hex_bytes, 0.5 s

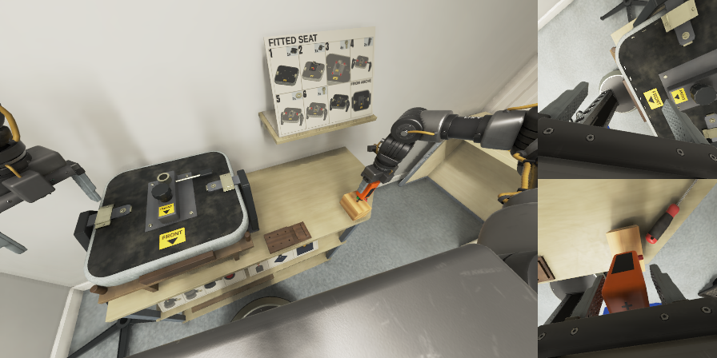R 400 574 439, 0 100 0, 93 0 38, 65. L -387 299 158, -9 99 -14, 34 16 93, 110. Base. Head -15 50. Camera 753, 0 77 64, 100 0 0

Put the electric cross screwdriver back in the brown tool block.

77B7473E4800800800693800800800800800800000800800800800800
